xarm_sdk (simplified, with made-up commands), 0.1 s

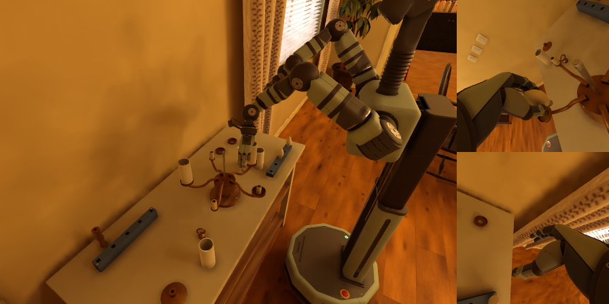R 524 -241 1094, 0 0 -100, 71 -71 0, 68, tips 13 -1 104, 20 79 105, 6 80 105, -8 34 55. L 502 225 1021, -1 1 -100, 19 -98 -1, 25, tips 12 -20 104, 20 -58 106, 6 -57 105, -9 -36 47. Base. Camera 252 943 1642, 32 -73 -60, -92 -39 -2
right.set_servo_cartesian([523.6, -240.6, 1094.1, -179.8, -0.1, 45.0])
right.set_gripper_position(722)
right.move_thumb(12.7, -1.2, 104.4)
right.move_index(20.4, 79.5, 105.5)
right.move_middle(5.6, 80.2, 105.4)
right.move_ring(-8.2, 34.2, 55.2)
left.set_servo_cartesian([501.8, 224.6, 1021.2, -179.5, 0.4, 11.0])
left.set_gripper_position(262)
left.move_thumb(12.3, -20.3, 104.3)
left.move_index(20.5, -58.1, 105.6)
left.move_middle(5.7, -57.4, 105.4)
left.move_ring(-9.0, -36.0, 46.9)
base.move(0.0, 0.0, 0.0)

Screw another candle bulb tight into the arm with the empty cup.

right.set_servo_cartesian([523.5, -239.8, 1094.3, -179.8, -0.1, 45.0])
right.set_gripper_position(724)
right.move_thumb(12.4, -1.8, 104.4)
right.move_index(20.4, 79.6, 105.4)
right.move_middle(5.5, 80.8, 105.4)
right.move_ring(-8.2, 34.2, 55.3)
left.set_servo_cartesian([501.7, 225.2, 1021.1, -179.5, 0.4, 10.9])
left.set_gripper_position(109)
left.move_thumb(13.6, -36.4, 100.2)
left.move_index(19.2, -49.6, 103.6)
left.move_middle(5.4, -50.0, 103.1)
left.move_ring(-9.1, -36.0, 46.8)
base.move(0.1, 1.1, 4.8)
